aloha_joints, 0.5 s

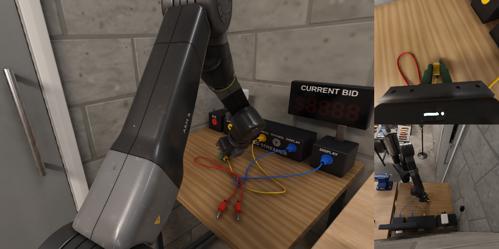R joints 17 48 78 49 40 93, 660 -111 17, 50 36 -79, 58 -81 0, 20. Torso joints 464. Base. Camera -74 -157 420, 91 23 -35, 23 -97 -5
[0.289, 0.846, 1.354, 0.856, 0.693, 1.622, 0.18, 0.464, 0.000, 0.000, 0.000]

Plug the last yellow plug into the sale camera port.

[0.385, 0.882, 1.382, 1.221, 0.759, 1.237, 0.14, 0.464, 0.000, 0.000, 0.000]
